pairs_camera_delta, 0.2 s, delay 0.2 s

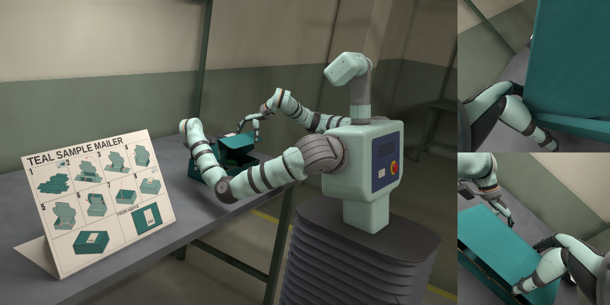R 74 -62 1710, -22 95 21, -80 -30 52, 75, tips 13 -1 106, 18 85 106, 4 88 106. L -132 49 1699, 0 94 34, 11 34 -94, 81, tips 13 11 103, 18 -90 104, 3 -90 106. Base. Camera 1441, 14 -94 -32

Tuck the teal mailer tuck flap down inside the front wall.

R: position x=-2 y=+17 z=+5 rotation rx=+3.9 ry=-1.2 rz=+5.2 grip=-9 thumb thumb_x=+0 thumb_y=+5 thumb_z=+0 index index_x=+0 index_y=-5 index_z=+1 middle middle_x=+0 middle_y=-3 middle_z=+0 | L: position x=+1 y=+0 z=+1 rotation rx=+0.0 ry=+0.2 rz=+0.0 thumb thumb_x=+0 thumb_y=+0 thumb_z=+0 index index_x=+1 index_y=+1 index_z=+0 middle middle_x=+0 middle_y=+0 middle_z=+0 | base forward=+0 left=+0 turn_left=+0.0
